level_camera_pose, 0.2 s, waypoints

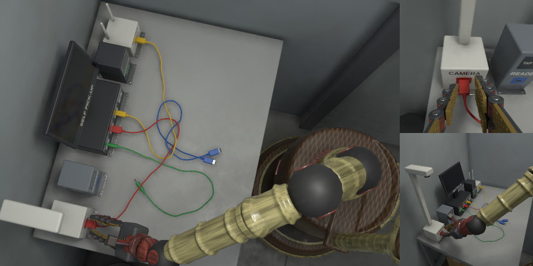R -279 1412 21, -72 64 27, 25 -13 96, 30. Camera 1491, 0 98 20, 100 0 0
R430853255428564527525487596030

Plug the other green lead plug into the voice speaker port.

R436846257431563536532483593030
